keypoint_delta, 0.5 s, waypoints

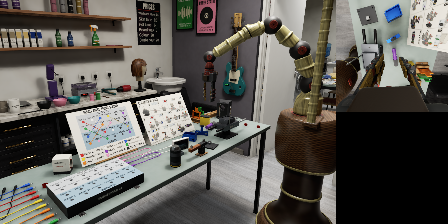R 278 372 1670, 1 100 0, -74 0 68, 46. Base. Camera 629, 0 27 96, 100 1 0

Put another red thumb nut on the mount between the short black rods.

R442601498495500496502499503 B500500500
